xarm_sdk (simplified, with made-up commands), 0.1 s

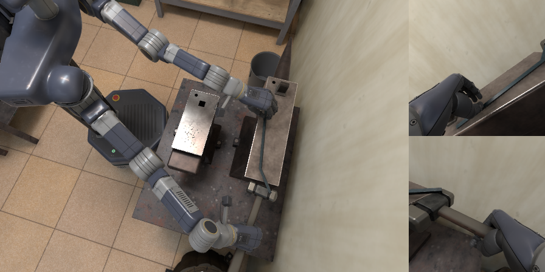R 610 -643 779, 29 21 -93, 89 -42 18, 0, tips 11 45 117, 22 25 112, 6 41 76, -10 39 70, -23 38 64. L 695 -277 865, 43 -17 -89, -83 32 -46, 5, tips 15 -37 124, 21 -56 125, 4 -57 125, -13 -57 122, -27 -59 110. Camera 447 -604 1646, 3 32 -95, 100 -8 0
right.set_servo_cartesian([609.8, -643.3, 779.1, 169.1, -17.9, 68.0])
right.set_gripper_position(0)
right.move_thumb(11.4, 44.7, 117.0)
right.move_index(21.8, 25.1, 112.1)
right.move_middle(6.2, 41.4, 75.8)
right.move_ring(-10.0, 39.2, 69.9)
right.move_little(-23.4, 37.9, 64.4)
left.set_servo_cartesian([694.8, -276.7, 865.1, -152.3, 0.0, -111.3])
left.set_gripper_position(42)
left.move_thumb(14.8, -36.9, 123.9)
left.move_index(21.0, -56.4, 125.0)
left.move_middle(3.8, -57.0, 125.1)
left.move_ring(-12.7, -57.1, 121.6)
left.move_little(-27.3, -59.0, 109.5)

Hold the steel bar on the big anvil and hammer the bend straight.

right.set_servo_cartesian([602.5, -640.5, 792.9, 169.1, -19.9, 68.0])
right.move_thumb(13.7, 53.4, 114.2)
right.move_index(24.6, 13.9, 102.9)
right.move_middle(6.8, 41.1, 71.5)
right.move_ring(-9.4, 39.6, 64.9)
right.move_little(-21.1, 39.5, 59.0)
left.set_servo_cartesian([694.0, -276.0, 865.6, -152.2, 0.0, -111.3])
left.set_gripper_position(41)
left.move_thumb(14.6, -37.0, 123.8)
left.move_middle(3.8, -57.1, 125.1)
left.move_ring(-12.0, -56.7, 120.9)
left.move_little(-27.2, -58.6, 109.5)
